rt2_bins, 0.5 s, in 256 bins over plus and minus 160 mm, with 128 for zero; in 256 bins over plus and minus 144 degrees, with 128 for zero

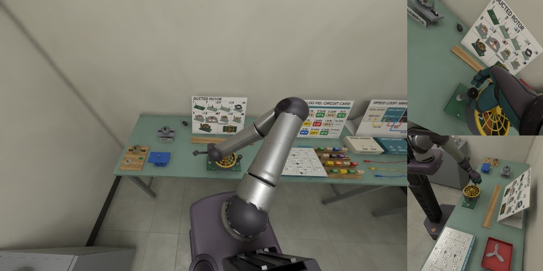R 450 20 116, 0 0 -100, 99 -16 0, 35, tips 16 21 124, 23 72 125, 6 71 125, -10 40 66, -21 39 59. Base. Head -10 52. Camera 16 140 896, 61 -11 -79, -17 -99 0

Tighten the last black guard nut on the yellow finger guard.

0 128 128 129 128 128 183 163 128 128 128 128 128 128 128 128 128 128 128 128 128 128 128 128 128 128 128 128
